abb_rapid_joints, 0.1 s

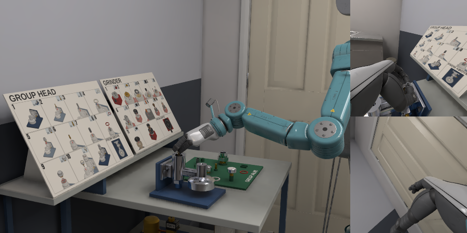R joints -45 14 57 144 59 -8 67, 311 -463 362, 94 33 -1, 32 -89 32, 96, tips 15 -12 123, 21 106 124, 4 106 125. L joints -5 44 14 106 -4 -68 124, 461 599 144, 75 13 -65, 17 -98 0, 2, tips 18 -34 106, 19 -57 108, 6 -45 64. Torso joints 340. Base. Camera -304 1555 485, 62 -76 -19, -78 -63 1
T_ROB_R: MoveAbsJ [-45.2,14.5,56.6,143.6,58.5,-7.9,66.7], vmax, fine, tool0;
T_ROB_R: g_MoveTo 96.0;
T_ROB_R: Set_thumb [15.0,-12.0,123.1];
T_ROB_R: Set_index [21.2,105.6,124.3];
T_ROB_R: Set_middle [4.0,106.3,125.3];
T_ROB_L: MoveAbsJ [-4.6,44.0,14.2,106.1,-4.0,-68.0,124.4], vmax, fine, tool0;
T_ROB_L: g_MoveTo 2.1;
T_ROB_L: Set_thumb [18.0,-33.7,106.2];
T_ROB_L: Set_index [18.9,-56.9,107.9];
T_ROB_L: Set_middle [6.3,-44.7,64.2];
Set_torso [340.0];
Set_base [0.0,0.0,0.0];

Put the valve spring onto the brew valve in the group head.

T_ROB_R: MoveAbsJ [-45.2,14.5,56.5,143.5,58.5,-7.7,66.6], vmax, fine, tool0;
T_ROB_L: MoveAbsJ [-4.8,43.7,12.8,104.5,-5.2,-66.3,126.0], vmax, fine, tool0;
T_ROB_L: g_MoveTo 0.0;
T_ROB_L: Set_thumb [18.6,-35.9,104.5];
T_ROB_L: Set_index [19.6,-52.4,105.8];
T_ROB_L: Set_middle [6.3,-44.7,64.1];
Set_base [0.0,0.2,0.0];
